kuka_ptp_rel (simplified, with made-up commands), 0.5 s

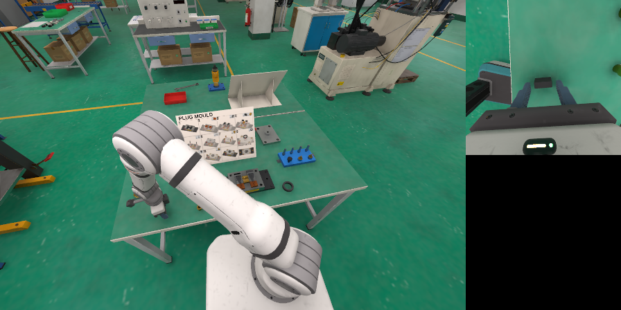R joints -58 50 106 0 24 129, 338 439 829, 0 0 -100, 94 33 0, 52. Torso joints 574. Base. Camera 1 144 1601, 64 -5 -76, -8 -100 0

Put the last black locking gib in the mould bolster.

PTP_REL {A1 0.01, A2 -0.06, A3 -0.02, A4 0.00, A5 0.11, A6 -0.01}
GRIP(0.7)
